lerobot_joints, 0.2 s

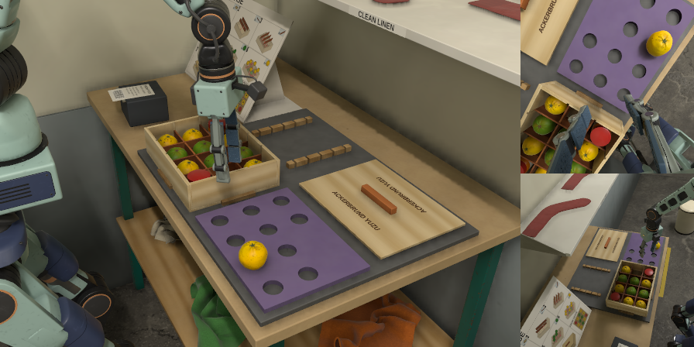R joints 34 18 8 121 -3 37 20, 405 -188 140, 7 -3 -100, -69 -73 -3, 63. Torso joints 371. Base. Camera 27 -1028 700, 40 74 -54, 88 -47 0
{"j1.pos": 33.6, "j2.pos": 17.7, "j3.pos": 7.7, "j4.pos": 121.0, "j5.pos": -3.4, "j6.pos": 37.2, "j7.pos": 19.7, "grip.pos": 45, "t1.pos": 371.0, "forward.pos": 0.0, "left.pos": 0.0, "turn_left.pos": 0.0}

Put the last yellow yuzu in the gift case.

{"j1.pos": 38.7, "j2.pos": 19.3, "j3.pos": 5.4, "j4.pos": 119.3, "j5.pos": -2.3, "j6.pos": 35.5, "j7.pos": 15.5, "grip.pos": 45, "t1.pos": 371.0, "forward.pos": 0.0, "left.pos": -0.2, "turn_left.pos": 0.0}
